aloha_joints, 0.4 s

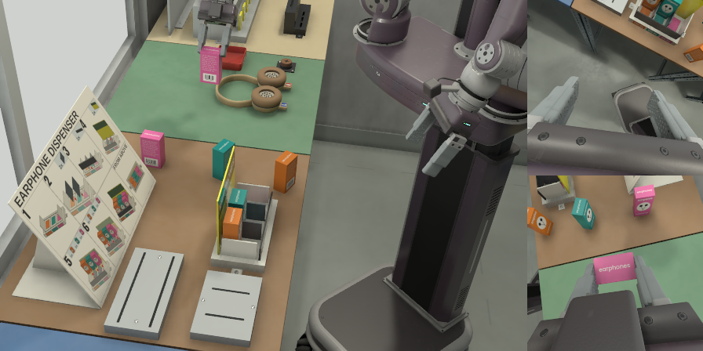R joints 67 44 17 85 -135 -58 37, 339 -507 1052, 48 42 -77, 66 -75 1, 51. L joints 19 -8 15 144 60 22 77, 327 203 1164, 38 -21 -90, -48 -88 0, 94. Torso joints 850. Base. Camera 1243 855 1958, -49 -60 -63, -80 60 5
[0.334, -0.143, 0.255, 2.517, 1.041, 0.385, 1.350, 1.00, 1.174, 0.771, 0.298, 1.490, -2.348, -1.006, 0.654, 0.54, 0.850, 0.000, 0.000, 0.000]

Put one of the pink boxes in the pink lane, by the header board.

[0.332, -0.144, 0.255, 2.517, 1.042, 0.385, 1.351, 1.00, 1.096, 0.434, 0.560, 1.889, -1.810, -0.710, 0.386, 0.52, 0.850, 0.000, 0.000, 0.000]
